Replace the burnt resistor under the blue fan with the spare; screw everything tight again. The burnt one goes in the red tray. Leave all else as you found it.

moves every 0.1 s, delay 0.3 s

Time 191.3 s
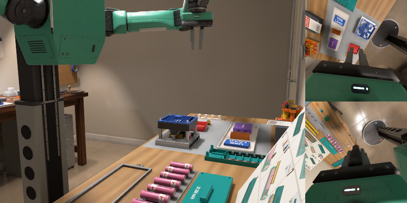C509 R436450428500600500429500570029e359422383 L541492501500600500401500516018e540449594

R499527501e501525498 L499527502e500526500
R499523502e501522499 L499524501e500523499
R499522502e501521500 L499523501e500523499
R500521502e501521500 L499521502e500523499
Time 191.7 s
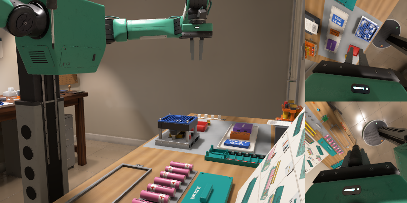C509 R436463428500600500429500570029e359435383 L541504501500600500401500516018e540462594

R500520501e501521500 L500521502e500523499
R500520501e501522500 L500521501e500523499
R499521502e501522500 L499521501e500523499
R499521502e501521500 L499520501e500523499
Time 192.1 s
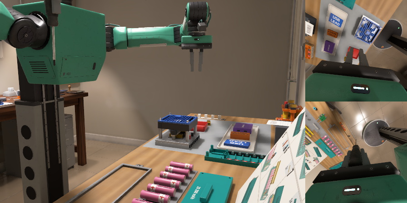C509 R436472428500600500429500570029e359442383 L541513501500600501401500516018e540469594

R499522502e501522500 L499522501e500524499
R499521502e501522499 L500523502e500524499
R500520501e501521500 L500521502e500522499
R500520501e501521500 L499521501e500522499
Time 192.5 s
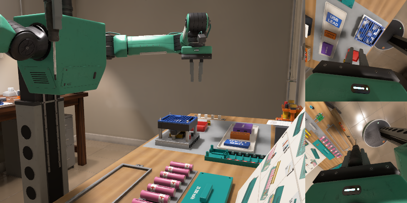C509 R436481428500600500429500570029e359452383 L541523501500600500401500516018e540479594

R499521502e501522500 L499521501e500523499
R499520502e501521500 L499520501e500523499
R499521501e501522500 L500521501e500523499
R499522501e501522500 L500522501e500523499
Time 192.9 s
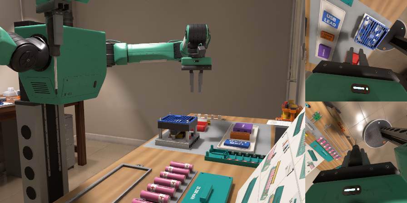C509 R436491428500600500429500570029e359462383 L541533501500600500401500516018e540489594

R500520501e501522500 L499521501e500523499
R500515502e502519500 L499517501e500520499
R499511502e501514501 L499512502e500516499
R499506502e501507500 L500506502
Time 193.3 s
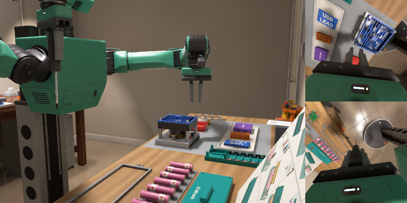C509 R436501428500600500429500570029e359472383 L541543501500600500401500516018e540499594

R499502502
hold
R499500501
L499500501
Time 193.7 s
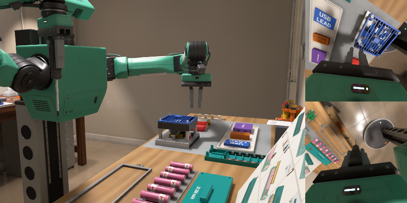C509 R436505428500600500429500570029e359478383 L541547501500600500401500516018e540505594

hold
L499501501
L500506502
L500509503499500500500
L500506503
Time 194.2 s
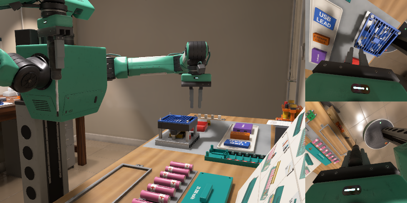C509 R436506428500600500429500570029e359478383 L541547501500600500401500516018e540505594

hold
L499500501
hold
hold
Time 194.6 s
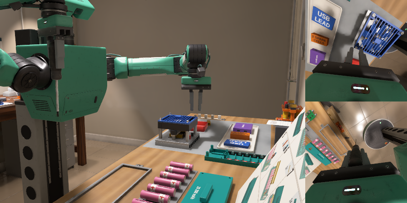C509 R436506428500600500429500570029e359478383 L541550502500600500401500516018e540507595

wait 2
L499506500
L499512500
L499512500
L500508501
hold
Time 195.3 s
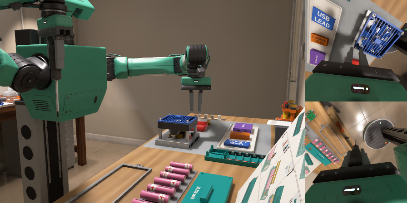C509 R436506428500600500429500570029e359478383 L541552501500600500401500516018e540508594

L499500501
L499499501500500500482
hold
hold
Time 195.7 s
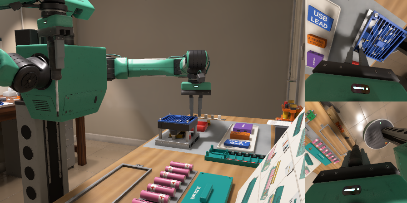C509 R436506428500600500429500570029e359478383 L541555501500600500401500516018e540510594

hold
hold
hold
hold
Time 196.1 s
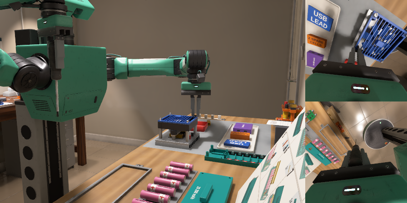C509 R436506428500600500429500570029e359478383 L541555501500600500401500516008e540510594

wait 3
L500499501500476500500
L500499501500452500500
L500499502500444500500e500499499
L500499502500443500500
L500498502500442500500e500498498
L500498501500446500500
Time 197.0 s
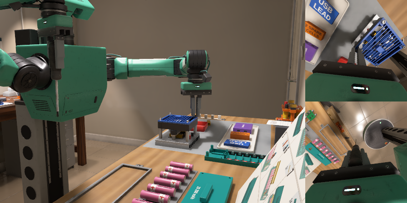C509 R436506428500600500429500570029e359478383 L541555501500600500402500481008e540510594

L500498501500466500500
hold
hold
hold
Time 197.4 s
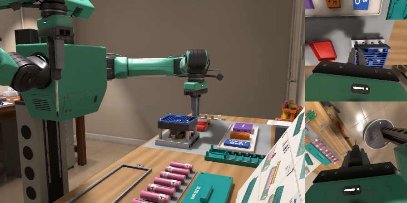C509 R436506428500600500429500570029e359478383 L541555501500600501454501411008e540509594

hold
L500492501
L499485501
L499482501
L498484502e500490499
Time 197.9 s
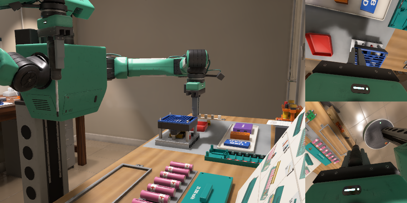C509 R436506428500600500429500570029e359478383 L541555501500600501458501409008e540509594

L495490502
L491497503
L490501503
L490500503
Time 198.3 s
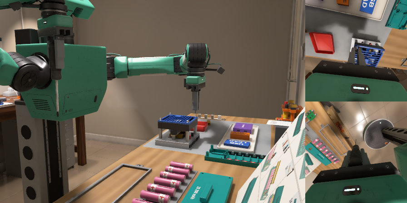C509 R436506428500600500429500570029e359477383 L541548502500600501458501409008e540506594

hold
hold
hold
hold
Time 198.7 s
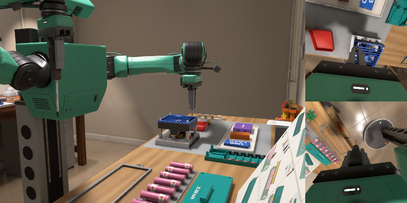C509 R436506428500600500429500570029e359477383 L537548502500600501458501409008e540505594

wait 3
L499500501
L498501501
L498504502
L499506502
L500510501
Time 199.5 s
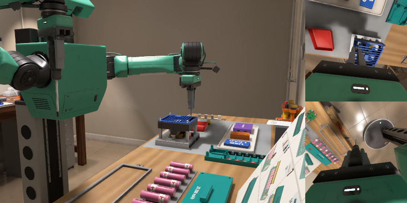C509 R436506428500600500429500570029e359477383 L537548502500600501458501409008e540506594

L500514501
L499514501
L499511501
L500506501
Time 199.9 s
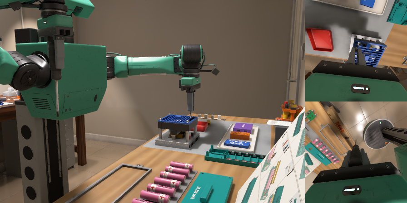C509 R436506428500600500429500570029e359477383 L537551502500600501458501409008e540507595

hold
hold
L499499502499499500510
hold
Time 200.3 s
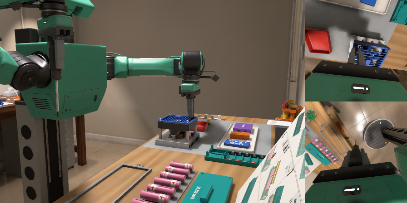C509 R436506428500600500429500570029e359477383 L537556502500600501458501409008e540510595

L499499501500500500500
hold
L499498500500501500500
L499490498500506500500
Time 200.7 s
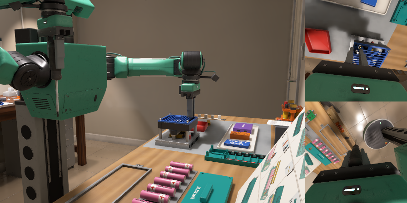C509 R436506428500600500429500570029e359477383 L537556503500600500459500409018e540510595

L498483493500513500500
L495485485500524500500
L493491477500535499500
L492496471500544499500e500497471
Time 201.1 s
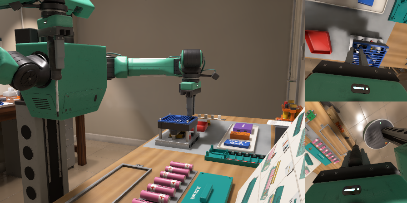C509 R436506428500600500429500570029e359477383 L536553501500600500450500414018e540508593

L491498468499550500500e499497468
L491499469499548500500e498500469
L492500473500543500500e497500471
L493500479500535500500
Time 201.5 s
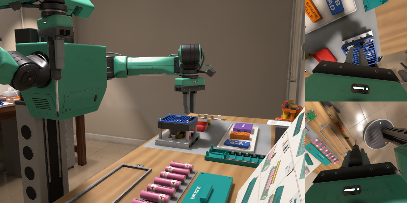C509 R436506428500600500429500570029e359477383 L534550490500600500413500451018e540507584

L495499486500525500500
L497499494499513499500
L499499499
L500499501500500500500
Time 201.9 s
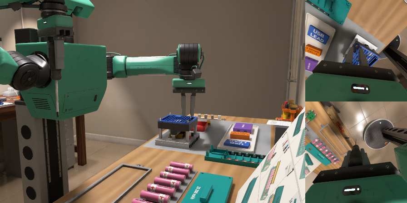C509 R436506428500600500429500570029e359477383 L531551479500600500400500509018e539507572

hold
L499499501500500500500
hold
L500499502
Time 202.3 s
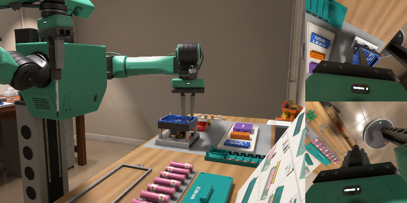C509 R436506428500600500429500570029e359477383 L530550478500600500401500516018e538507570

hold
hold
hold
L500506502
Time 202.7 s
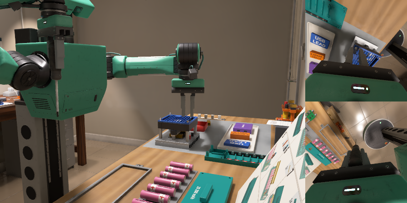C509 R436506428500600500429500570029e359477383 L530550478500600500401500516018e538507570

L500511502
L500511502
L499507501
L499503501
hold
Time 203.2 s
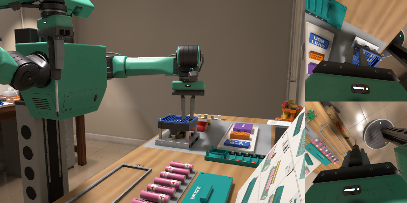C509 R436506428500600500429500570029e359477383 L530553478500600500401500516018e538508570

L500499502500500500482
hold
hold
hold
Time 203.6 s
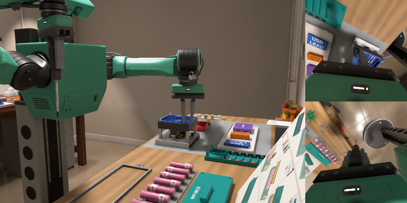C509 R436506428500600500429500570029e359477383 L530555478500600500401500516018e538509570

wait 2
L500499501500476500500
L500499501500452500500
L500499501499444500500e500499499
L500499501499443500500
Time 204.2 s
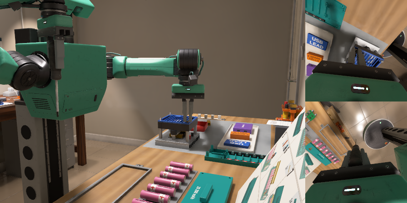C509 R436506428500600500429500570029e359477383 L530555478500600500400500502008e538510570

L500498501500442500500
L500497502500446500500
L500498502500466500500
L500499502500488500500
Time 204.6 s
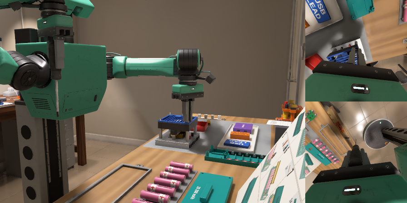C509 R436506428500600500429500570029e359477383 L530555478500600500433500426008e538510570

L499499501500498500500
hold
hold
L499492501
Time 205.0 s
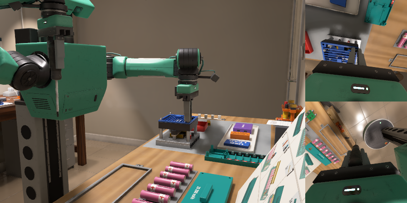C509 R436506428500600500429500570029e359477383 L531555478501600500458500409008e538510570

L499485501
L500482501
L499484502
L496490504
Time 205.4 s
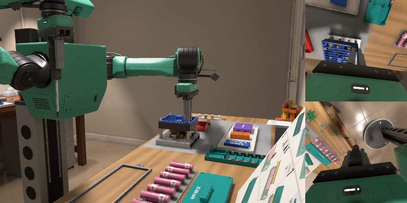C509 R436506428500600500429500570029e359477383 L530552478500600500458500409008e538509570

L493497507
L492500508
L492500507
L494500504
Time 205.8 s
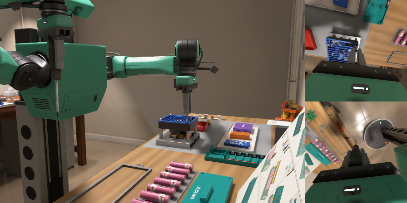C509 R436506428500600500429500570029e359477383 L529548479501600500458500409008e539507571

hold
hold
L500499502
hold
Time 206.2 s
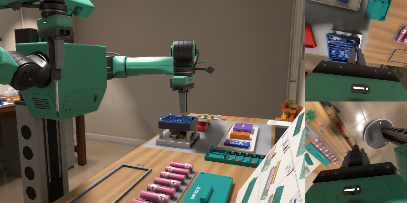C509 R436506428500600500429500570029e359477383 L527548480500600500458500409008e539507572

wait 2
L500500501
L500502502
L500504502
L500506502
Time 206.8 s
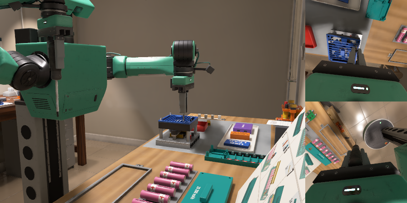C509 R436506428500600500429500570029e359477383 L527548481500600500458500409008e539507572

L500510501
L500513501
L499513502
L499512502
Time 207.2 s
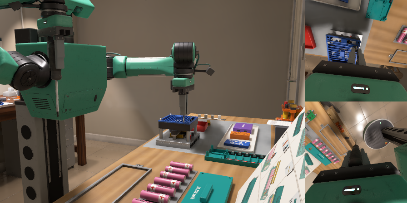C509 R436506428500600500429500570029e359477383 L527550481500600500458500409008e539508572

hold
L500501501
hold
hold
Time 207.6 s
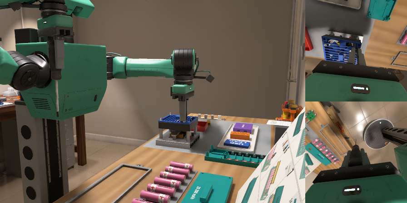C509 R436506428500600500429500570029e359477383 L527556481500600500458500409008e539512573

L499499501500500500510
hold
hold
hold
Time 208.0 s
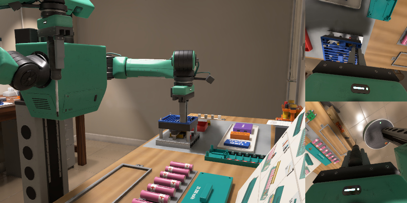C509 R436506428500600500429500570029e359477383 L527556481500600500458500409008e539512573

hold
L498493502499504500500
L494484504499510500500
L488483506500521500500
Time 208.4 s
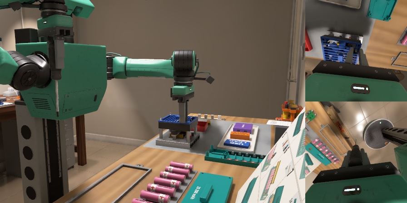C509 R436506428500600500429500570029e359477383 L527556481500600500458500409018e539512572

L482489508500532500500
L477495510500542500500e501496503
L473498512500549500500
L473499512500549500500
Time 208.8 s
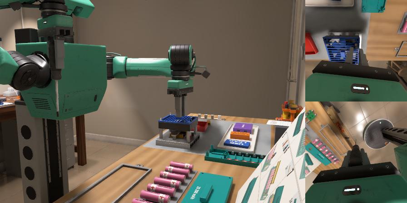C509 R436506428500600500429500570029e359477383 L523551482500600500438500422018e539510573

L475499511500545500500
L479499509500537500500
L485499507500528500500
L491499505500517500500
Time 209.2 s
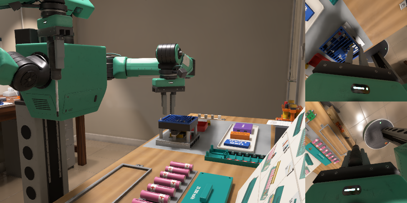C509 R436506428500600500429500570029e359477383 L512550487500600499402500481018e539510575

L496500503500507500500
hold
hold
hold
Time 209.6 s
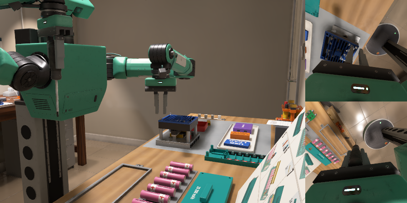C509 R436506428500600500429500570029e359477383 L507550489500600500401500517018e539511575

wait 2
L500505501
L500511500
L500511500
L500507501500499500500
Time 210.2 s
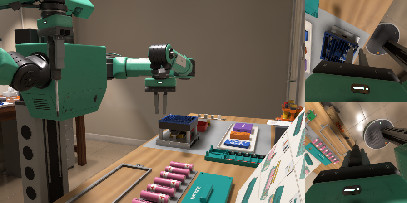C509 R436506428500600500429500570029e359477383 L507551489500600500401500517018e539511575

L499503502
L499501502500500500500
hold
L500499501500500500482
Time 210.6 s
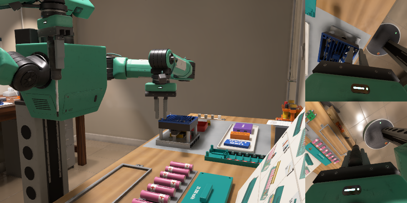C509 R436506428500600500429500570029e359477383 L507555488500600500401500516018e539513575

hold
hold
hold
hold
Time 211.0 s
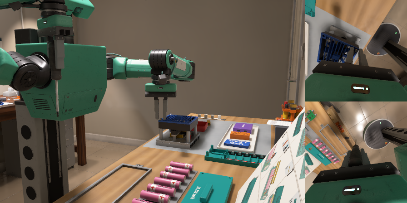C509 R436506428500600500429500570029e359477383 L507555489500600500401500516008e539513575

hold
L499499501500476500500e500498500
L499499501500452500500
L499499501500444500500
L499499501500444500500e500499499
L500498501500443500500
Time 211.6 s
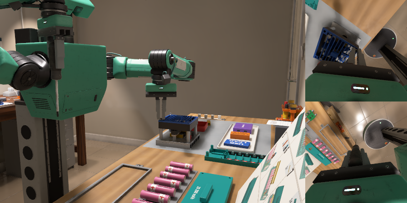C509 R436506428500600500429500570029e359477383 L507555489500600500402500481008e539513575

L500497501500446500500
L500497501500466500500
L499497502499488500500
L499497502
